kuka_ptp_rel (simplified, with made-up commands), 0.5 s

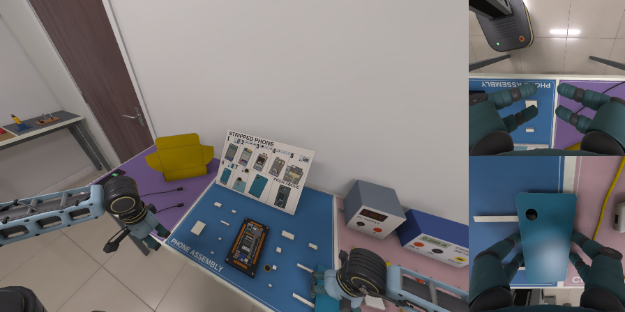R joints 61 66 -98 126 -121 70 -12, 326 -229 14, 0 0 -100, -21 -98 0, 75, tips 18 -46 131, 19 45 131, -19 45 131, -19 -45 131. L joints 75 98 -91 139 79 -77 -60, 301 336 132, 0 0 -100, 19 98 0, 24, tips 18 20 109, 19 -20 109, -19 -20 109, -19 20 109. Torso joints 782. Base. Camera 136 22 646, 77 20 -61, 25 -97 0

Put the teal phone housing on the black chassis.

R: PTP_REL {A1 1.68, A2 -0.11, A3 1.45, A4 1.94, A5 2.09, A6 2.70, A7 0.75}
R: GRIP(55.6)
R: SET_thumb({thumb_x 0.0, thumb_y 3.4, thumb_z -0.1})
R: SET_index({index_x 0.0, index_y -6.2, index_z -0.1})
R: SET_middle({middle_x 0.0, middle_y -6.3, middle_z -0.1})
R: SET_ring({ring_x 0.0, ring_y 6.0, ring_z -0.1})
